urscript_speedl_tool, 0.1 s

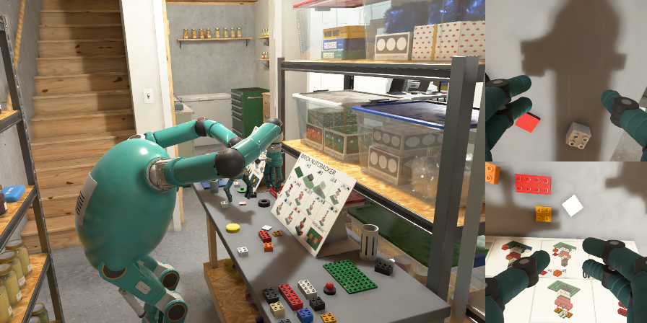R 105 499 1380, 0 100 1, -38 -1 92, 30, tips 0 -24 146, 12 23 147, -12 23 146. L -37 604 1551, 1 100 0, -89 0 -45, 65, tips 0 42 145, 12 -40 146, -12 -41 146. Base. Camera 683, -1 27 96, 100 3 0

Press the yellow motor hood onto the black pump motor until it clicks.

speedl(in_tool([0.000, 0.000, 0.000, 0.00, 0.00, 0.00]), a=5) # right
rq_move(194) # right
set_thumb([0.000, 0.000, 0.000]) # right
set_index([0.000, 0.000, 0.000]) # right
set_middle([0.000, 0.000, 0.000]) # right
speedl(in_tool([0.000, 0.000, 0.000, 0.00, 0.00, 0.00]), a=5) # left
rq_move(121) # left
set_thumb([0.000, 0.000, 0.000]) # left
set_index([0.000, 0.000, 0.000]) # left
set_middle([0.000, 0.000, 0.000]) # left
set_base([-0.126, -0.165, 0.01])
